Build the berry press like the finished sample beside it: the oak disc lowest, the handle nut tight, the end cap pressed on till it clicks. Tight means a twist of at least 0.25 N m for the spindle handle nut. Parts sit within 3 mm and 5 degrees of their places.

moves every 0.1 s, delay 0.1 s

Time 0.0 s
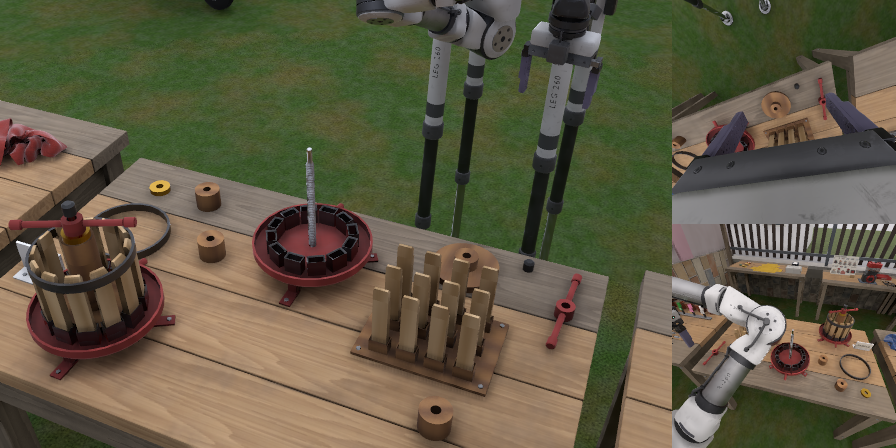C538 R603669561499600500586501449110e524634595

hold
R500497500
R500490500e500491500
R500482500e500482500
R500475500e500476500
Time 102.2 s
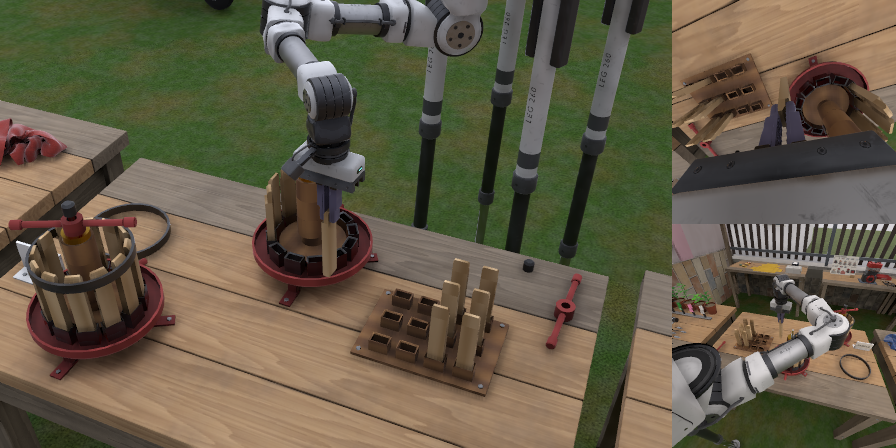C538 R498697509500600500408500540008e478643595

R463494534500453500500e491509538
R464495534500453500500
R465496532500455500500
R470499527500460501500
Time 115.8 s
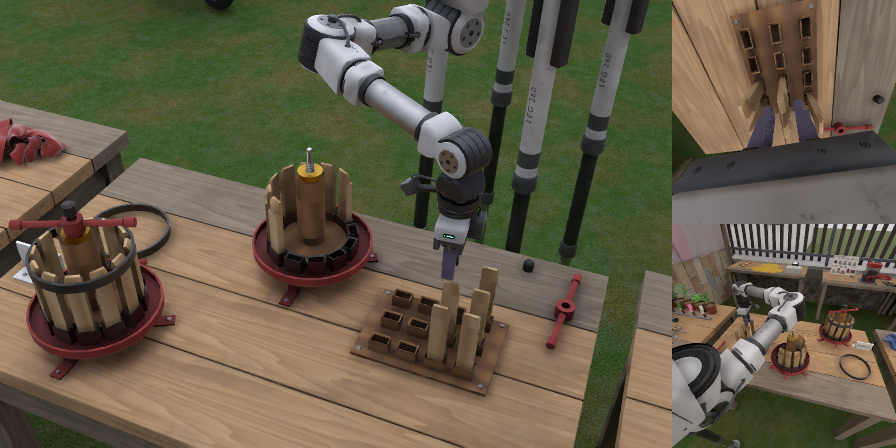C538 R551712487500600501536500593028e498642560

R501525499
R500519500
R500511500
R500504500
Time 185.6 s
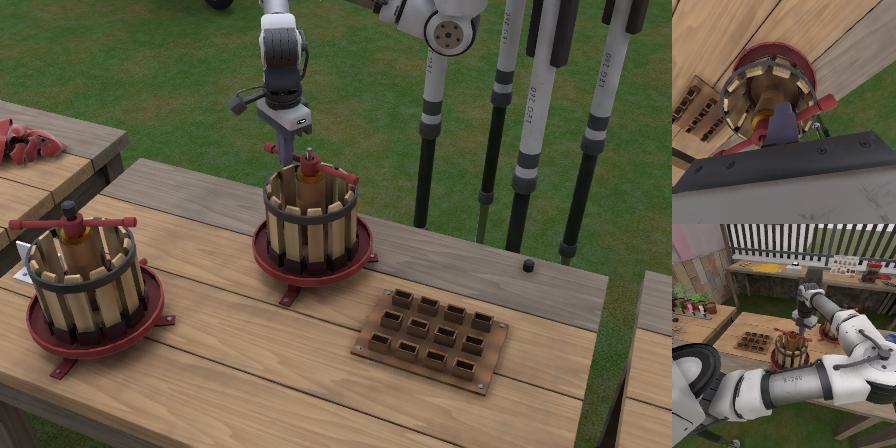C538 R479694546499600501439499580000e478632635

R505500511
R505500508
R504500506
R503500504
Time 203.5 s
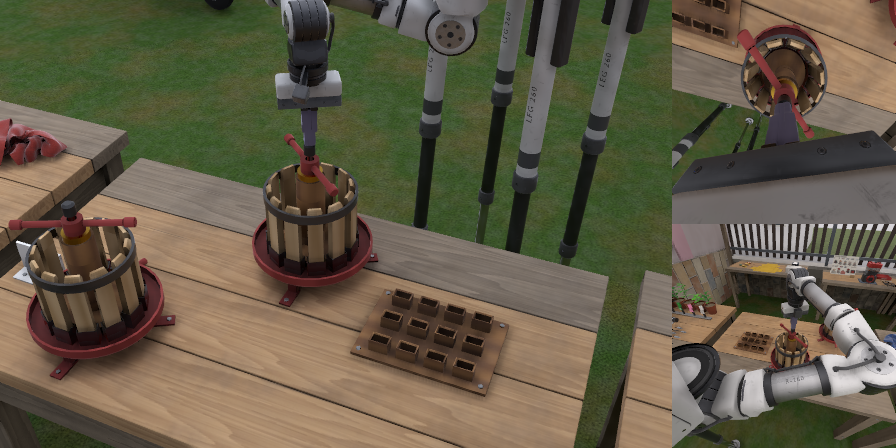C538 R491681543499600500401499487000e476636630

R499512499
hold
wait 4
R499513499
R499514499
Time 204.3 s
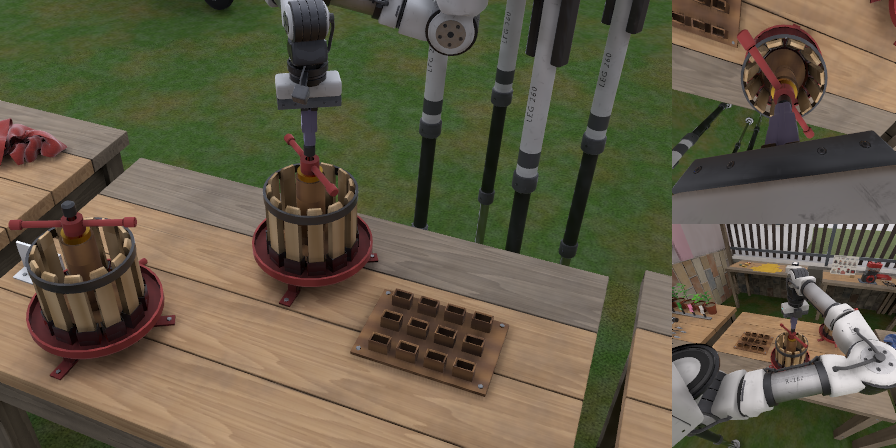C538 R491681543499600500401499487000e476636630

hold
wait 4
R500509499
R500504499
R500500499
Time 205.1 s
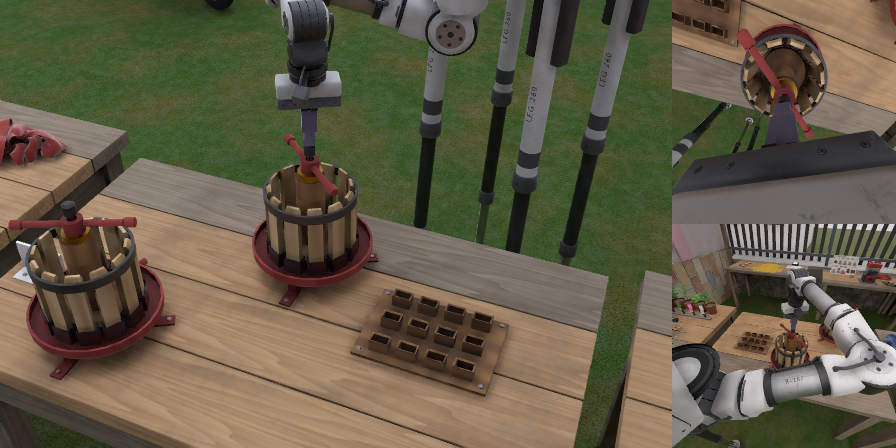C538 R491682543499600501401500487000e476637630

R500496499
R500495499
hold
hold
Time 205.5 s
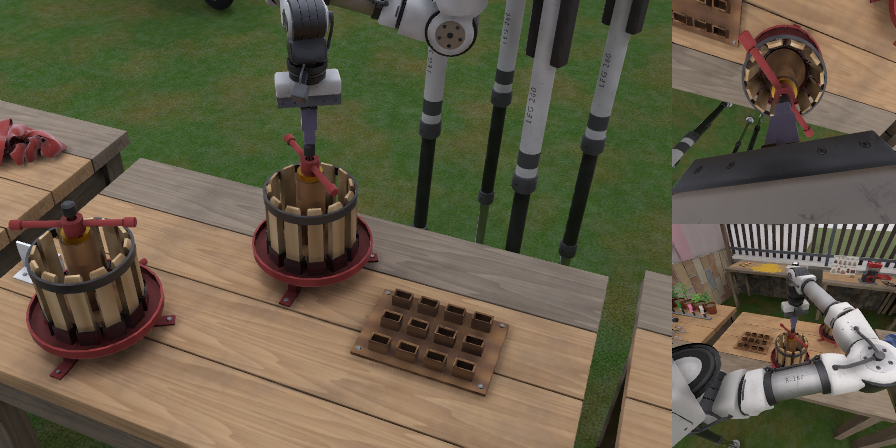C538 R491680542500600501401500487000e476636630

hold
R500501500500501500532
hold
R500500500500500500500
hold
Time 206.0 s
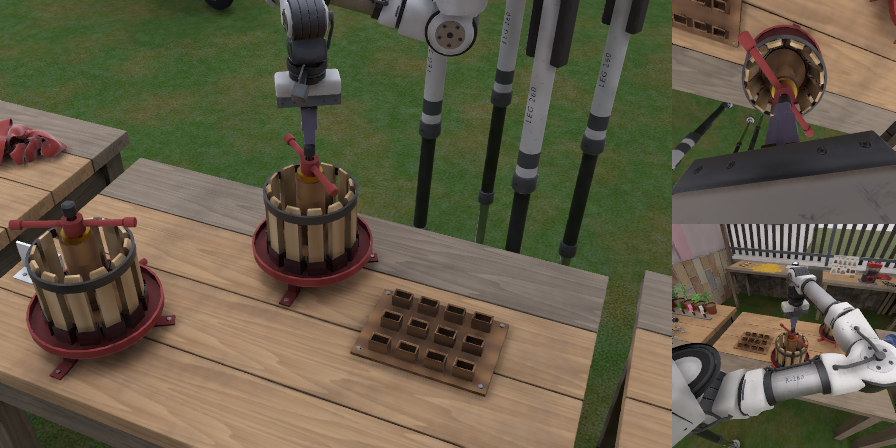C538 R490680542500600501401500488000e476636630

hold
hold
hold
hold
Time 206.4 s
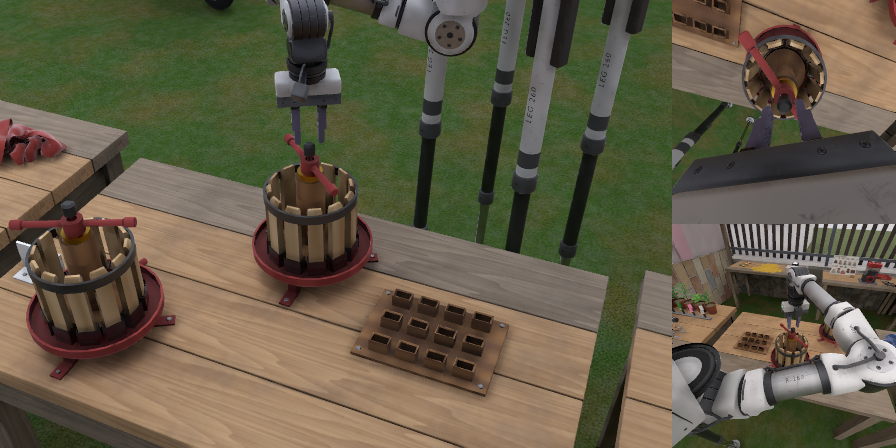C538 R490680542500600501401500487032e476636630

R500504500
R500509501
R500513501
R499514501500501500500
R499511500
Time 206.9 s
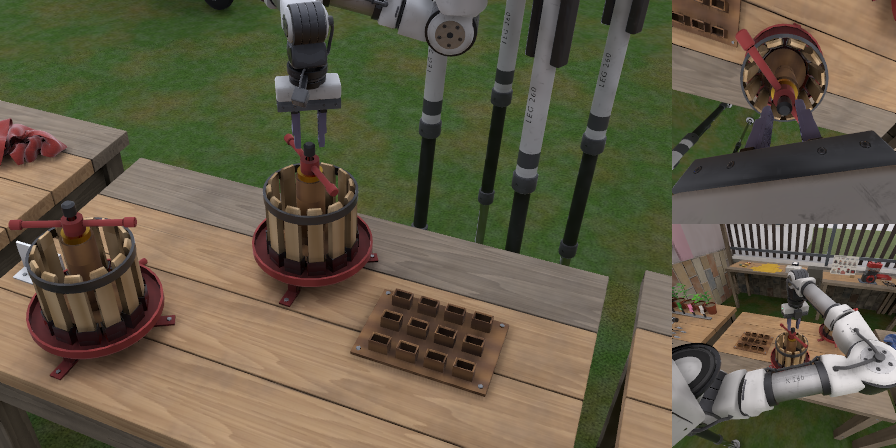C538 R491683543500600501401500487032e476637630

hold
hold
hold
R500500500
hold
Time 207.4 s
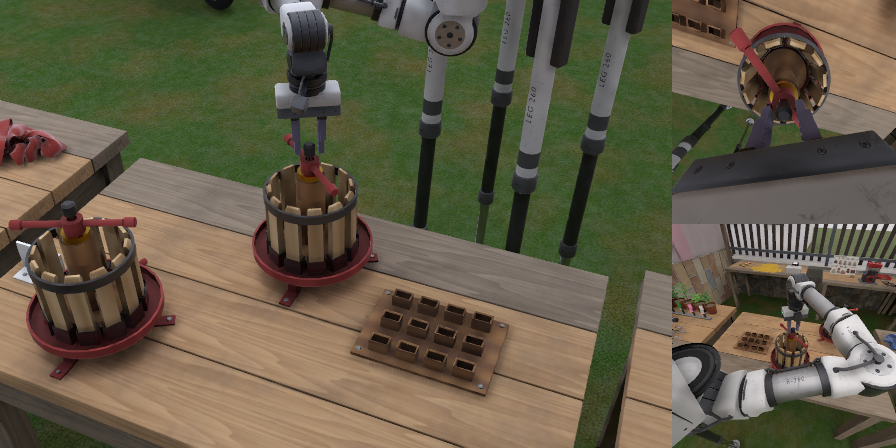C538 R490686543500600501401500488032e475638631

hold
R500500500500500500468
hold
hold
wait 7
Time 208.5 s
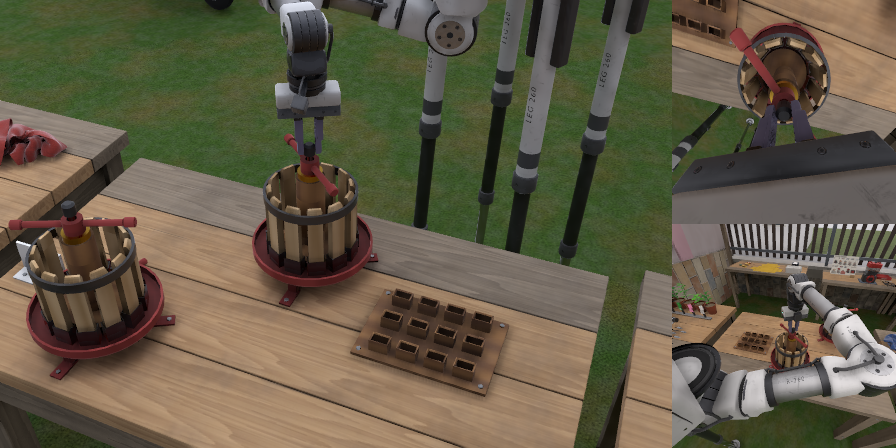C538 R490686543500600501401500488021e475638631

hold
R500499500
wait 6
R500499500500500500539
hold
hold
hold
hold
hold
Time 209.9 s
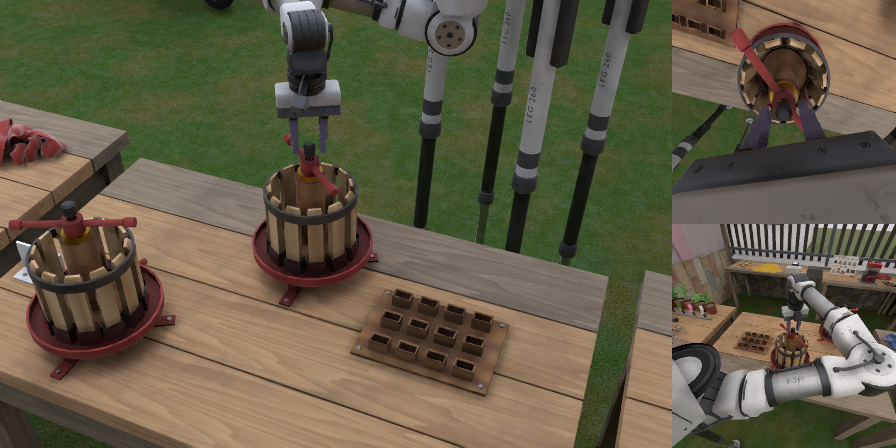C538 R490686543500600501401500488045e475638631

hold
hold
R500497500
R500491500
R501480500
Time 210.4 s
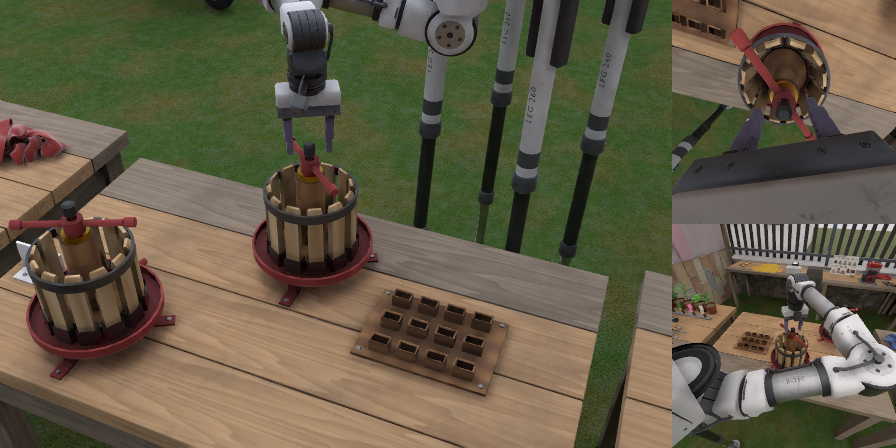C538 R490685543500600501401500488060e475638630

R503467502
R509458506
R517453512
R522454516
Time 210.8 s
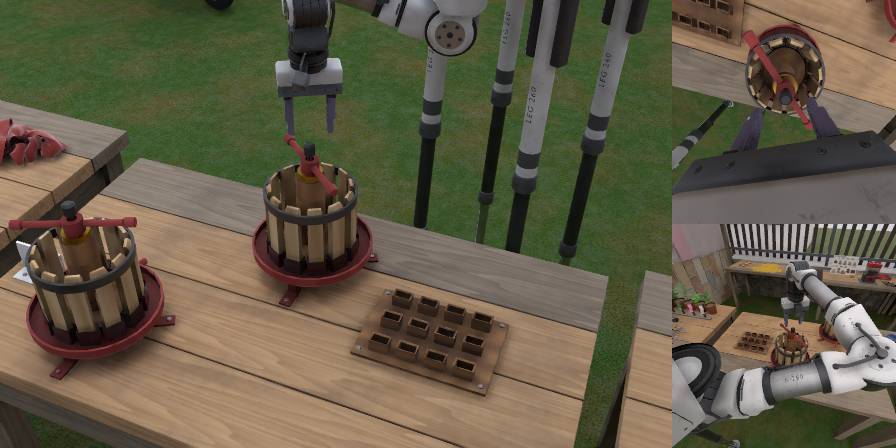C538 R492673544500600501401500488060e477632631

R523459518
R519469515501500500500
R513479510
R507488505
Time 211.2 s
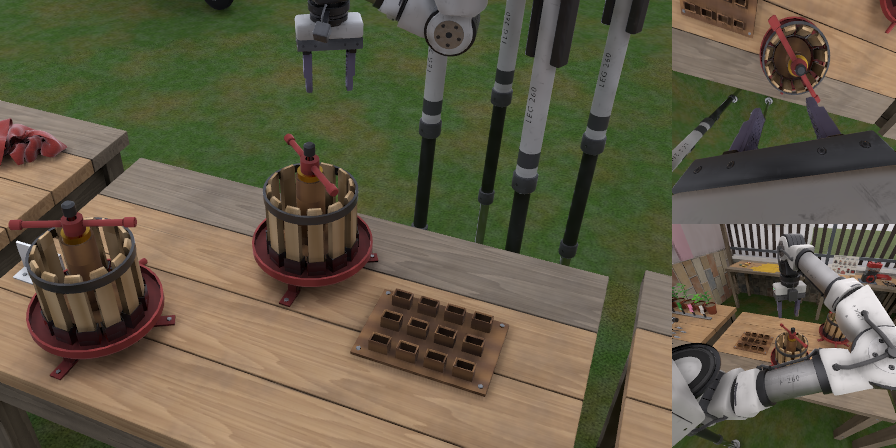C538 R500657550499600501401499488060e481623634

hold
hold
hold
hold
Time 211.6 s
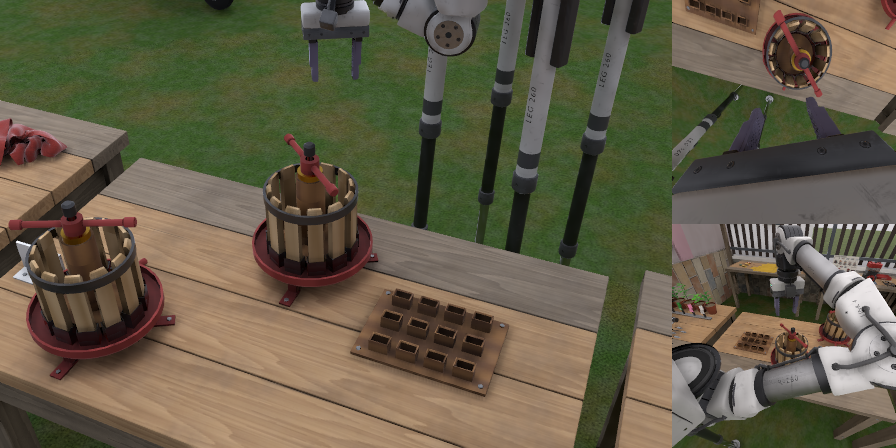C538 R502654552499600501401499488060e481621634

hold
hold
hold
hold
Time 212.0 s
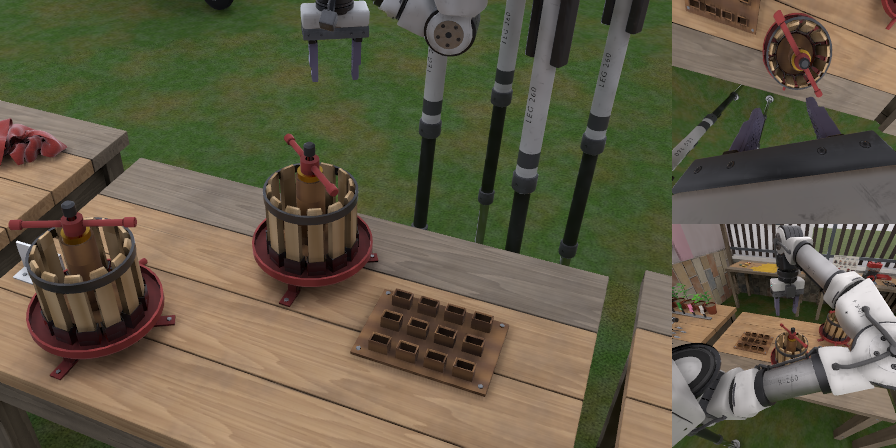C538 R502654552499600501401500488060e481621634

hold
hold
hold
hold
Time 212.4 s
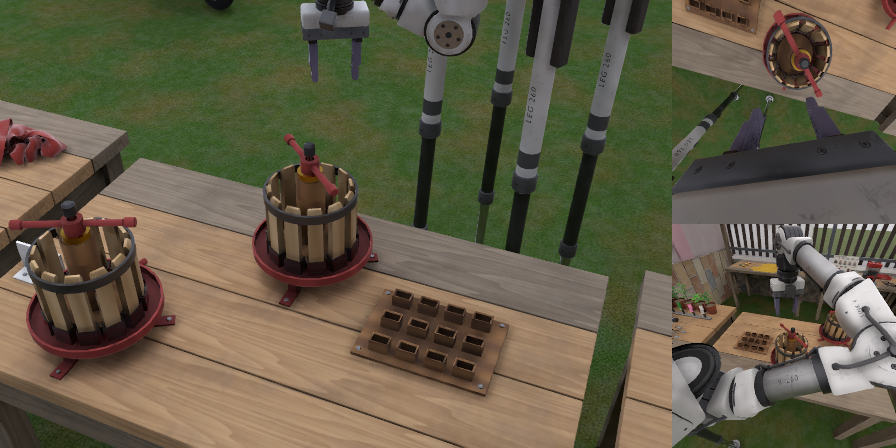C538 R502654552499600501401500488060e481621634

done
